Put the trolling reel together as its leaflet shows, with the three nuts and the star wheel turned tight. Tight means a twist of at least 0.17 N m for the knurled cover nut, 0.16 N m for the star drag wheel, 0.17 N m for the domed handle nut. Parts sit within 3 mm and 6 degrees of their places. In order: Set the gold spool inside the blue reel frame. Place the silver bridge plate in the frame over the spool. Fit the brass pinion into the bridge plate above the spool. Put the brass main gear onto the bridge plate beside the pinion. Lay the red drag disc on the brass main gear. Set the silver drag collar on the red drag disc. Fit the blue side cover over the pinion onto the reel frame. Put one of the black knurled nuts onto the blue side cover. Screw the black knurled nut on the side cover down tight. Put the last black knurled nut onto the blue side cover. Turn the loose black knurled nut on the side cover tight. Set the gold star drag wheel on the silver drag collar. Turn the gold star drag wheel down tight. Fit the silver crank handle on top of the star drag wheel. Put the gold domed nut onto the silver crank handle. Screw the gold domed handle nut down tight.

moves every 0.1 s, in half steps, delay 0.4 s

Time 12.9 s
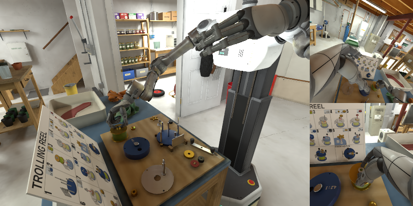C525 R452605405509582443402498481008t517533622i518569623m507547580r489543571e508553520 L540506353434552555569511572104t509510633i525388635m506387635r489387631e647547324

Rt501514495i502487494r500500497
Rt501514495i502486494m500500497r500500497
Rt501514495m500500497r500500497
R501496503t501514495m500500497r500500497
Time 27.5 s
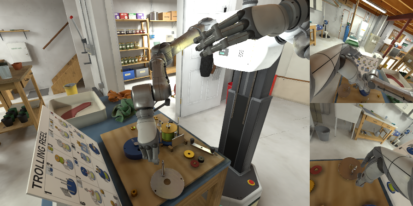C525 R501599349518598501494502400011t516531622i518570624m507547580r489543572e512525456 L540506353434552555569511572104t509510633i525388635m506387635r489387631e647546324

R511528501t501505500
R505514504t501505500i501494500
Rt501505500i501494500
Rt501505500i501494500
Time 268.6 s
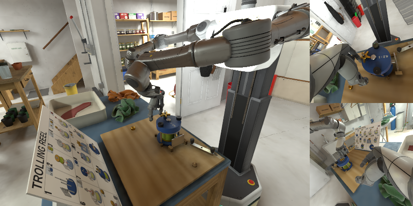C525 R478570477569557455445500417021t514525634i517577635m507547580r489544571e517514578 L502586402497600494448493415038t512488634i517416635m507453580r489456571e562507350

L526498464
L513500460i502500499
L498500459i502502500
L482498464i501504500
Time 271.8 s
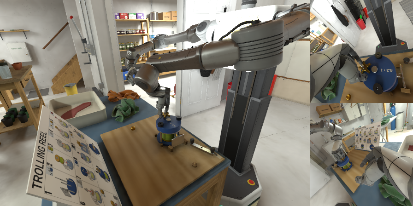C525 R478570477569557455445500417021t514525634i517577635m507547580r489544571e517514578 L510587407501600500454500411019t514475634i517426635m507453580r489456571e565508345

L504498502500536500500t501495500i500506500
L504500502500538500500t501495500i501506500e472502535
L504500500500538500500t500501500i501508500
L506498501500538500500t500501500i501508500
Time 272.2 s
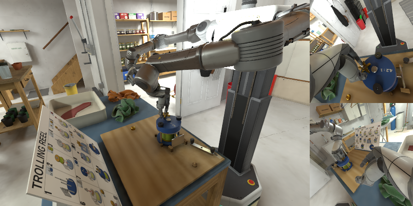C525 R478569477569557455445500417021t514525634i517577635m507547580r489544571e517515578 L510587407501600500450500413016t515473634i516428636m507453580r489456571e565508345

L504498500500538500500t501496499i501506498
L504498500499538502500t502486497i502511496m500500497r500500498
L504498500498538499500t502478494i503518492r500500497
L504498500498538499500t502477493i504521492m500500496r500500497e478496536
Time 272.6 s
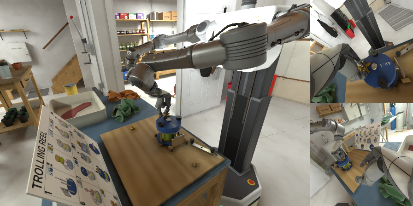C525 R478570477569557455445500417021t514525634i517577635m507547580r489544571e517515578 L511587408501600500428501431012t515472635i516433637m507453580r489456571e561508351

L504498500500538500500t502478494i504521492m500500497r500500497
L506496501500538500500t502479494m500500497r500500497
L507496499499538502500t502480494m500500497r500500497
L505498498499538502500t502480494m500500497r500500497
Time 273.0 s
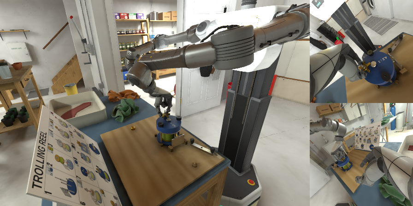C525 R478570477569557455445500417021t514525634i517577635m507547580r489544571e517515578 L511587408501600500411501455010t515469634i517434636m507453578r489456569e557509357

L505498498500538500500t502480494i504522492m500500497r500499497
L507498499498538499500t502480494i504522492m500500497r500499497e484494528
L507498499498528499500t502480494m500500497r500499497
Lt502483495i504521493
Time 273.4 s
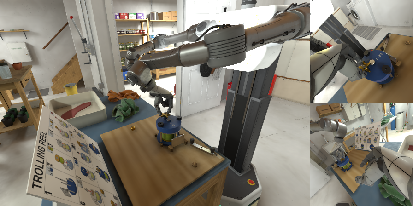C525 R478570477569557455445500417021t514525634i517577635m507547580r489544571e517514578 L511587408500600500401500484009t515469634i517434636m507453574r489456565e553509363

L508500497500498500500t501492498i502510497m499500500r500500501
L506500496500482500500t500498500i500501500m500500502
L506500496500474500500t500499500i500499500
L504500497500472500500
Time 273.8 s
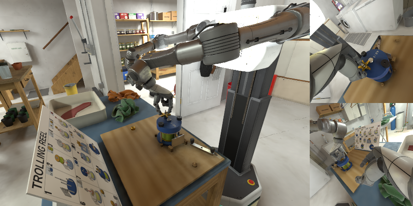C525 R478570477569557455445500417021t514525634i517577635m507547580r489544571e517514578 L511587409501600500400501500012t515470634i516431637m507453571r489455562e552508365

L504498497500480500500t500499499i500498500
Lt500500499i500497500
Lt499505499i499493499m500500502r500501502
Lt499506500i500491499r500501505
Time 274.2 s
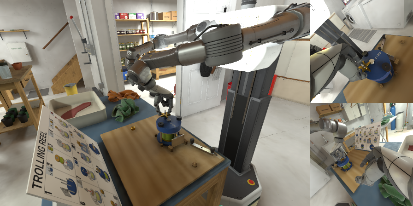C525 R478570477569557455445500417021t514525634i517577635m507547580r489544571e517514578 L511587408501600500401501485015t515473635i516431636m507453572r489455563e553508364

Lt499504500m500500502r500501506
Lt500497501i500502500m499500507r500500506
Lt500496500i500505500m499500506r500500504
Lt501490498i502511498m500500502r500500501
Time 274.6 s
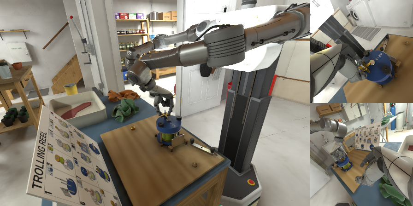C525 R478569477569557455445500417021t514525634i517577635m507547580r489544571e517514578 L511587408501600500402501479019t515474634i516426636m507453573r489456564e554509362

Lt500498500i500502500m500500501r500500501
Lt500497499i500504499
Lt500493499i500508499m500500499r500500498
L503496499t500492498i501509498m500500496r500500497
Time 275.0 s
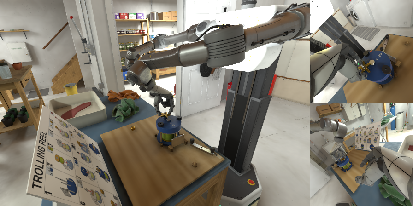C525 R478570477569557455445500417021t514525634i517577635m507547580r489544571e517514578 L511587408501600500402501479018t515473634i516425636m507453579r489456571e554509362

Lt500496499i501504499r500500497
Lt500496499i501504499m500500497r500500497
Lt500497500i500503500m500500497r500500497
Lt500497500i500502500m500500497r500500497
Lr500499498
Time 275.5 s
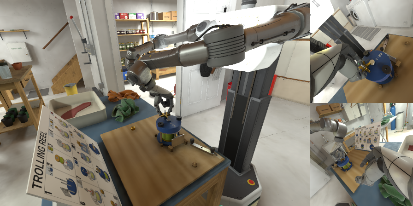C525 R478570477569557455445500417021t514525634i517577635m507547580r489544571e517514578 L511587408501600500402501479011t515469634i516431635m507453577r489456569e554509362

Lt500498500i500501500
Lt499500500i500498500m500500501
Lt498509502i500489502m499503512r500500501
Lt496521502i502476503m498487543r500500503
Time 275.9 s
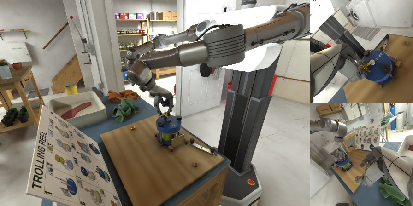C525 R478569477569557455445500417021t514525634i517577635m507547580r489544571e517514578 L511587408501600500402501479011t515470634i516431635m507453573r489456566e554509362

Lt495533500i505468501m497456558r500501505
Lt496528498i508475499m500439547r500501505
Li506483497m501452520r500501504
Lt499510498i505489498m502477503
Lm501487499
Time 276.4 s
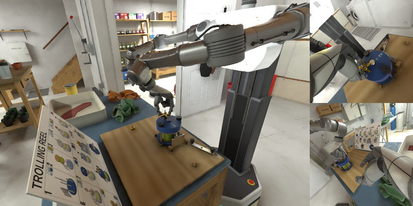C525 R478570477569557455445500417021t514525634i517577635m507547580r489544571e517514578 L511586408501600500402501479025t514478636i517419638m506456589r489456566e554509362

hold
L505496498t501497500i500504500m500503500
L506482496t501493500i500508500m500511500
L510472494t502490500i500510500m500513500
